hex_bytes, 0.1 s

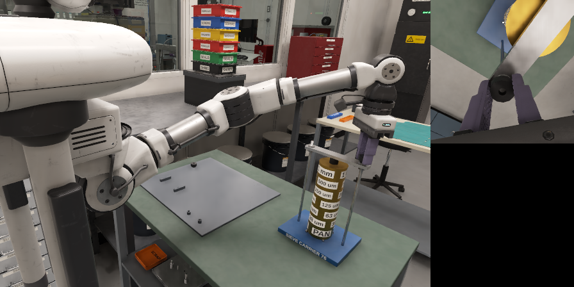R 400 295 685, 0 100 0, 0 0 100, 25. Base. Camera 1440, 1 37 93, 100 -4 0

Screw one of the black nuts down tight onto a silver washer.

800800800800800800A2D800800800
